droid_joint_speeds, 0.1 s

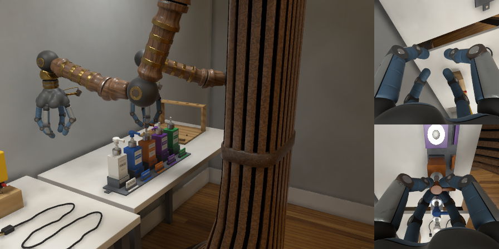R joints -37 -2 -6 111 0 -109 -92, 395 55 224, 0 0 -100, -70 71 0, 22, tips 0 -22 178, 21 0 178, 0 20 179, -20 0 178. L joints 31 13 -22 95 5 -107 17, 614 364 234, 0 -1 -100, -91 -43 0, 50, tips 0 35 178, 34 0 179, 0 -35 179, -35 0 179. Torso joints 642. Base. Camera -549 1271 698, 49 -82 -30, -86 -52 0

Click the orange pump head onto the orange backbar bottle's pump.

[0.00, 0.00, 0.00, 0.00, 0.00, 0.00, 0.00, 0.96, 0.000, 0.000, 0.000, 0.000, 0.000, 0.000, 0.000, 0.000, 0.000, 0.000, 0.000, 0.000, 0.00, 0.00, 0.00, 0.00, 0.00, 0.00, 0.00, 0.74, 0.000, 0.000, 0.000, 0.000, 0.000, 0.000, 0.000, 0.000, 0.000, 0.000, 0.000, 0.000, 0.000, 0.000, 0.000, 0.00]
